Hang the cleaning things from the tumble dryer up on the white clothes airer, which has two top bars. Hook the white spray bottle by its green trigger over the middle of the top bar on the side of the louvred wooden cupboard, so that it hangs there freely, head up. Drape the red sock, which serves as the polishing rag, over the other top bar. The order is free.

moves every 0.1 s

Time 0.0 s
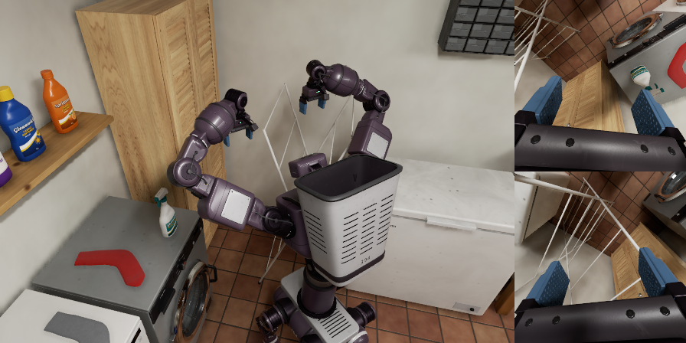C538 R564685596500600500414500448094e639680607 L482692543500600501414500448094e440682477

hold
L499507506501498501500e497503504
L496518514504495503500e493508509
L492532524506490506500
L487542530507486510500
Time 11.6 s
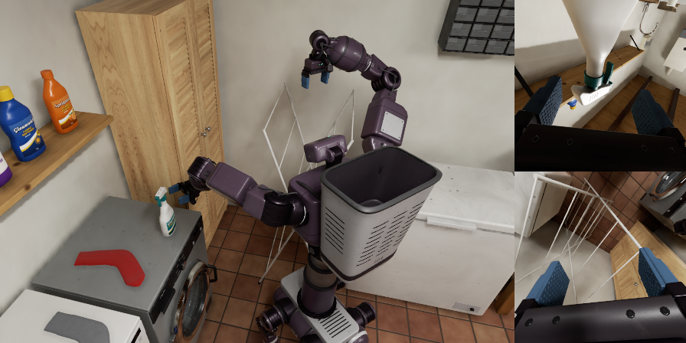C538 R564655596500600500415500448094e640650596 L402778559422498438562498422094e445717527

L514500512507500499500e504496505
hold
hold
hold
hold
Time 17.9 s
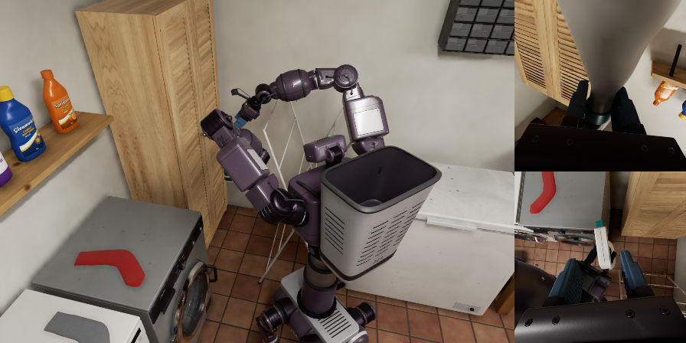C538 R479700591436577500501500600051e594645588 L470729594421500562438500421033e464664526

hold
R502499499500500500500
L501498499
R500500500
hold
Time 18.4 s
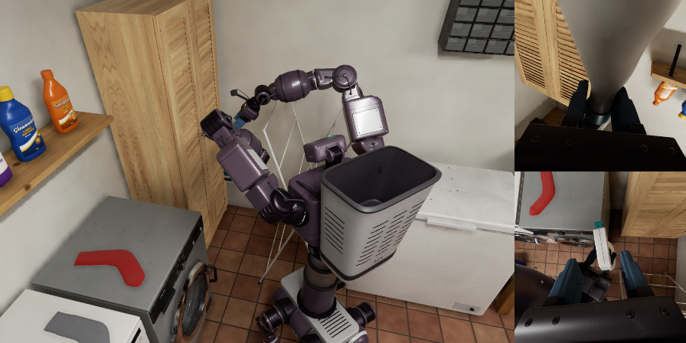C538 R478700591436577501501500600051e593645588 L469729594421500562438500421033e464664526

hold
R500499499
hold
hold
hold
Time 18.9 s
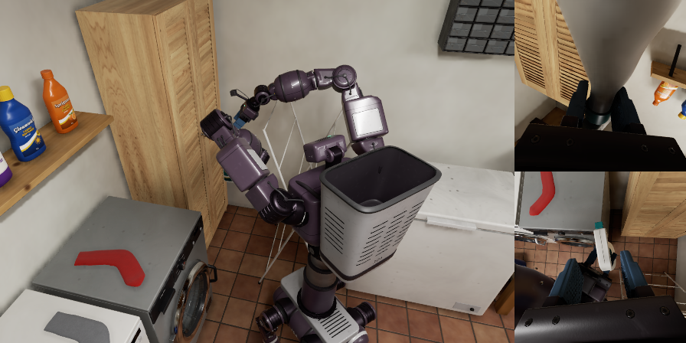C538 R478700591436577501501500600051e592645588 L469729594421500562438500421033e464664526

hold
R499507500
R497516501
R494525501500499500500
R492530501
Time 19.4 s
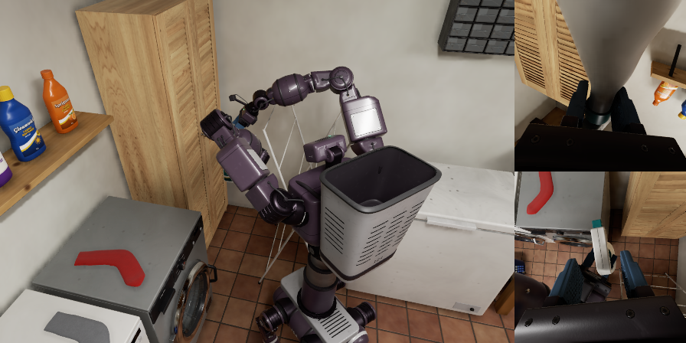C538 R476708592436577500500500600051e590647589 L469729594421500562438500421033e464664526

R491532501
R491530500
R492524500
R494517500
R497508500
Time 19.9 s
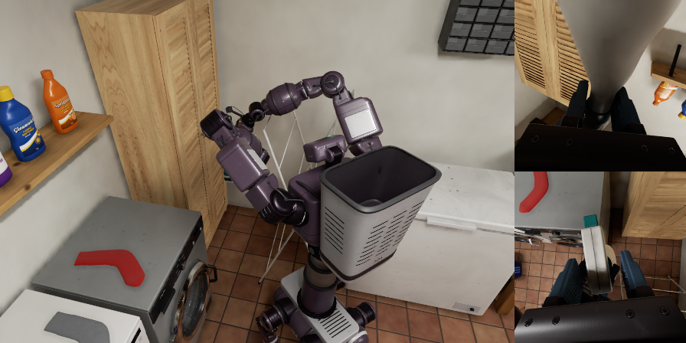C538 R472721592436577500500500600051e582652590 L469729594421500562438500421033e464664526

R499502500
hold
R501500499500499500460
R501500499500499500460
R501500500500500500460
R500499500
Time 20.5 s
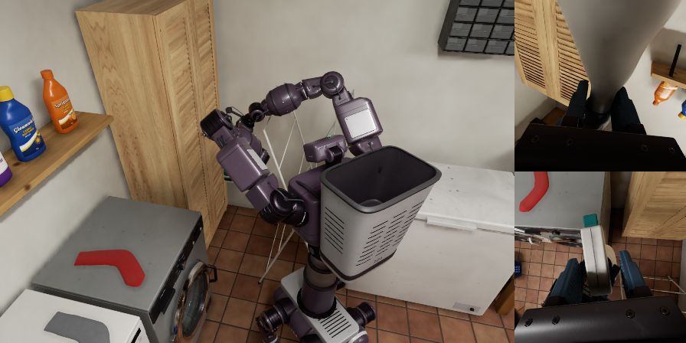C538 R472721592436577500500500600042e582653591 L469729594421500562438500421033e464664526

R500499499500500500460
R500500499500500500472
hold
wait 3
L501499499500501500526
hold
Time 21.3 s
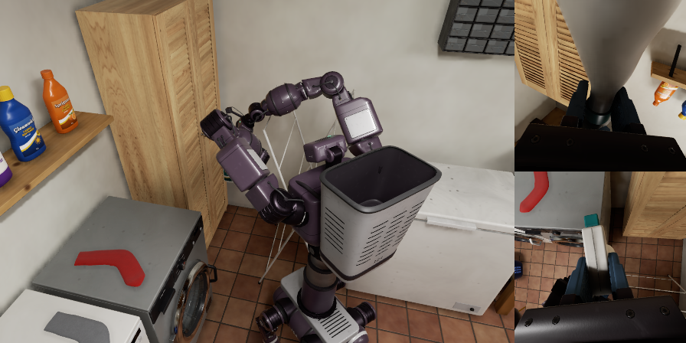C538 R472721592436577500500501600024e582652590 L469729594421500562438500421033e464664526

hold
R500498500
hold
hold
L505500494
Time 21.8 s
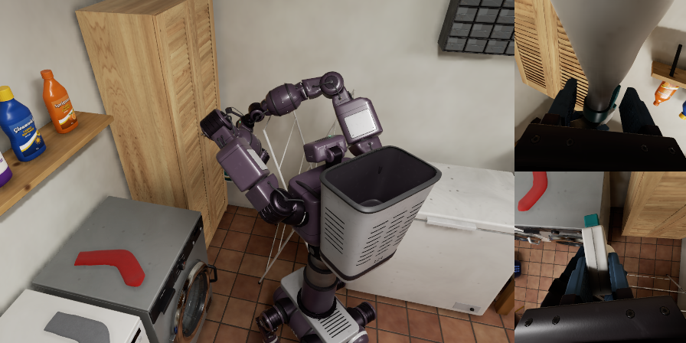C538 R472722592437578500500500600024e582653590 L469729593422500562438500422059e464664526

L514500483500498498500
L515501471501495495500e500498498
L507503463501492491500e493499492
R507495500 L493505459502488487500e481503483
R520491499500500500500 L477507456503483483500e470506472
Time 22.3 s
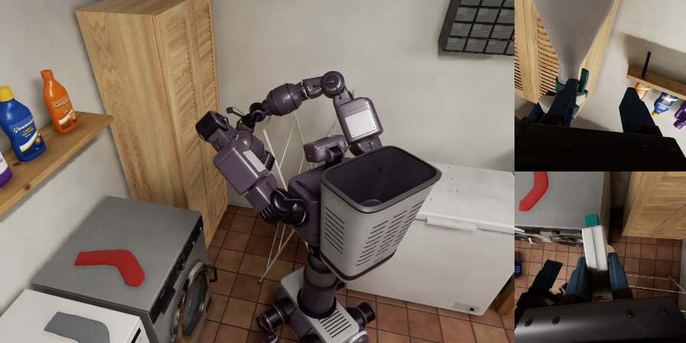C538 R474721592436577500500500600024e582652591 L471730576414512550451511414059e460664522

R537487499499501499500 L466508455505480480500e464508461
R550482499499501499500 L461507458506478480500e463508454
R558478500499501499500 L457507461507477481535e465509450
R560477501498501499500 L455507465508477482500e468510447
R560478503498501499500 L454507466509477482500e475511447
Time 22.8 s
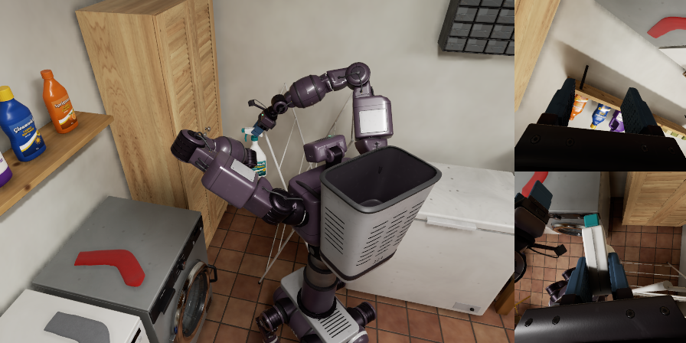C538 R502712592439579498502503600024e607643591 L448734555410540517497533406070e441668497

R560479504498501499500 L456507467509476483500e479511448
R560477507499501499500 L457508468508475484500e483512451
R559475511499501499500 L458509468508475485500e487512454
R555475517 L458509469508475486500e490512457
R549475523500501501500 L460509469508474486500e493512461
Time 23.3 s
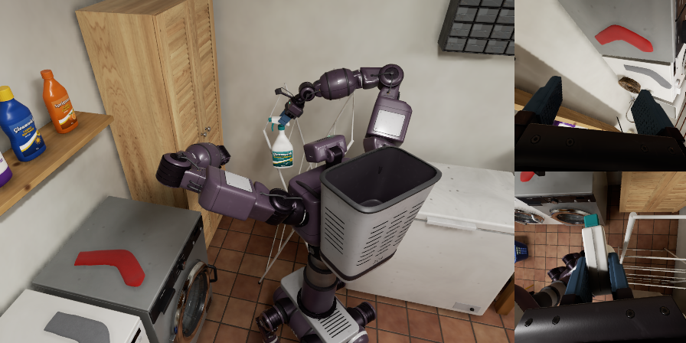C538 R533700599442581498503505600024e641646591 L425739538425565486550541423094e433675471

R541479533500503502500 L461511469508474486500e495513465
R533485546500505504500 L462512470507475486500e497511469
R526493555501506505500 L463514470507475485500e498511472
R520499561501508505500 L465516470507475485500e499511476
R514503562501509504500 L466519469508475485500e499511479
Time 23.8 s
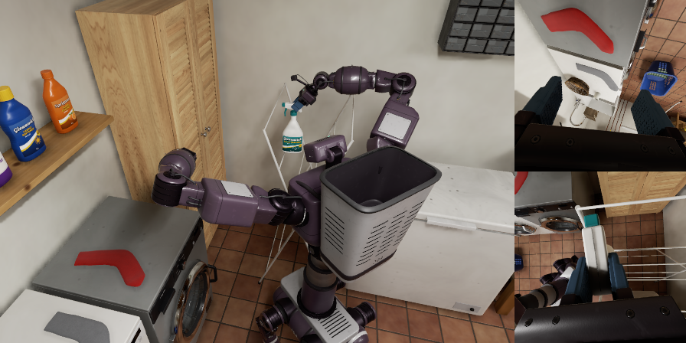C538 R547697626437577506514504599024e657656593 L405747521458585468588529463094e431681454

R510506561501509505500 L466523469508475485500
R506508561501509505500 L464529468509476486500
R504510563501510505500 L463534468511476488500
R500510563501510505500e482510516 L461537468512475490500
R496509561502509505500e476510518 L460540468512476493500
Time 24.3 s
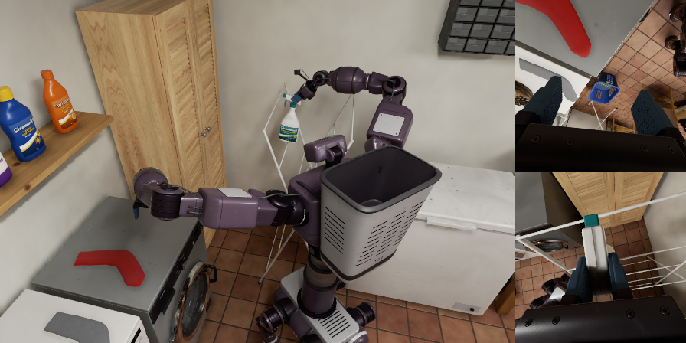C538 R549703659433571519531503595024e653662601 L385764504495597475599508511094e431688446

R492507555502508504500e473511519 L460542469512477496500
R489505546502506503500e473511517 L460543470512477498500
R487503535501504503500e474510515 L461542471512478500500
R485501527501503503500e475507512 L461542472510480502500
R482499521501502502500e475507511 L466537475508483503500
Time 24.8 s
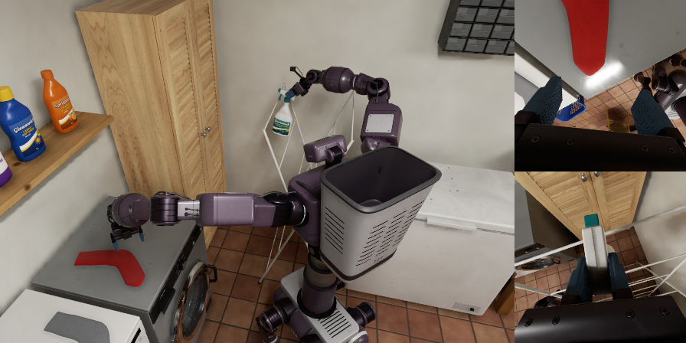C538 R543707681432568527539502592024e639668609 L364787488502600496586500551094e427699449

R481499518501502501500 L474530481506486503500
R484498512 L484519489504491503500
L493508495
R500497499
hold
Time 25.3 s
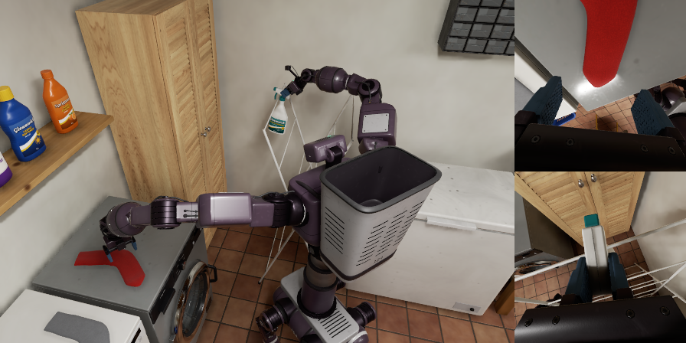C538 R538707685432568528540502592024e631670612 L358794484500600501580500560094e426705451

hold
hold
R500497499500500502500
R501496499
hold
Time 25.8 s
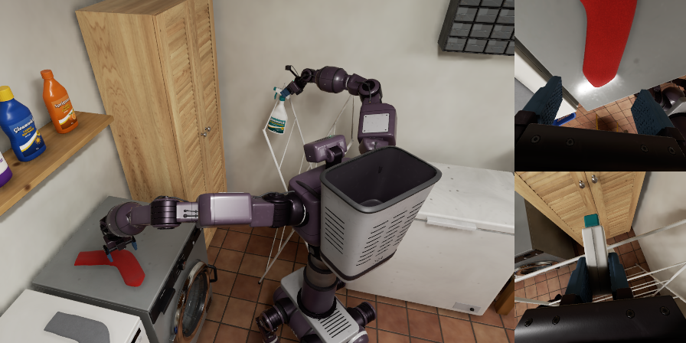C538 R538707685432568528540503592024e631670612 L358794484500600501580500560094e426705451

R501497499501500501500
hold
hold
hold
R499499499
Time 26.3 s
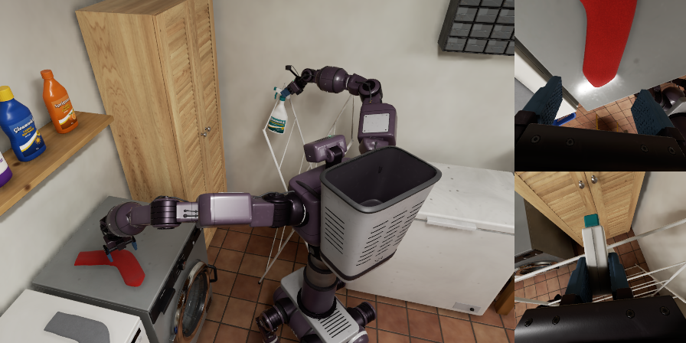C538 R538707685432567528540502592024e631670612 L358794484500600501580500560094e426705451

R499502499
R499503499
R500503500
R500502500
R500503499
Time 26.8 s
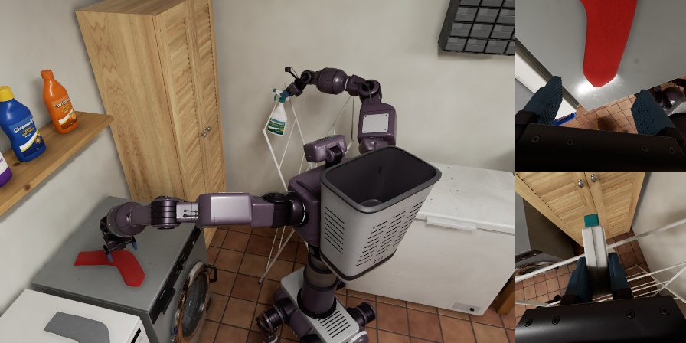C538 R537709686432567528540502592024e631671612 L358794484500600501580500560094e426705451

R500503499
R500503499
R500502500
R499502500
R499502499
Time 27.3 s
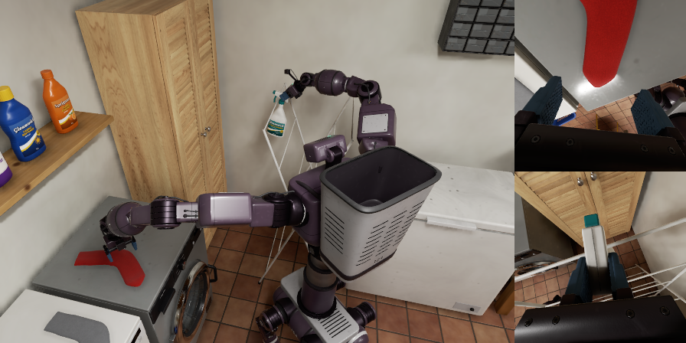C538 R537712686432567528540502592024e631672613 L358794484500600501580500560094e426705451

R500502499
R500503499
R500503500
R499503500
R500502500
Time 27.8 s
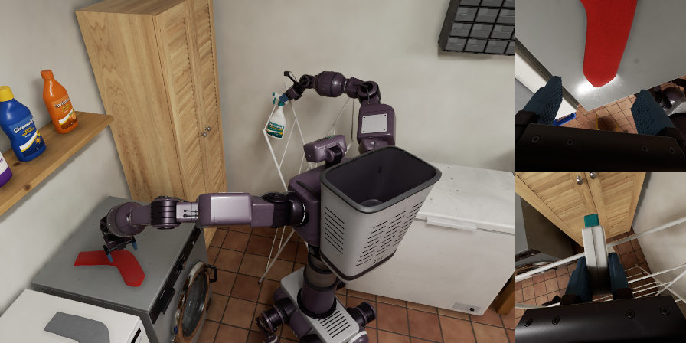C538 R536715686432567528540502592024e631673614 L358794484500600501580500560094e426705451

R500502499
R500503499
R500503499
R500502499
R500502499
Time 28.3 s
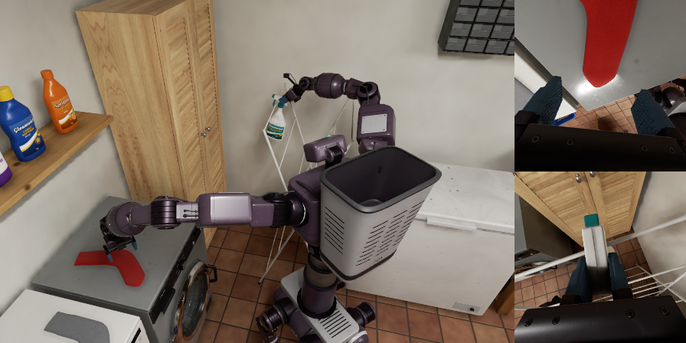C538 R536718686432567528540502592024e630675614 L358794484500600501580500560094e426705451

R500503499
R500503500
R500503500
R500503499
R500503499
